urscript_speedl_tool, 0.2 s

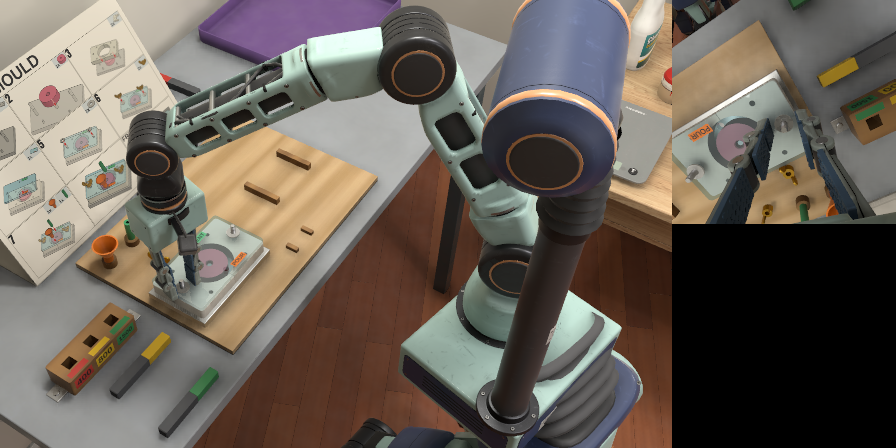R -226 1048 809, 0 100 0, -73 0 -69, 30. Base. Camera 1124, 1 75 66, 100 -1 0

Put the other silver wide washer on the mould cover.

speedl(in_tool([0.000, 0.000, 0.000, 0.00, 0.00, 0.00]), a=5)
rq_move(196)
set_base([0.000, 0.000, 0.00])
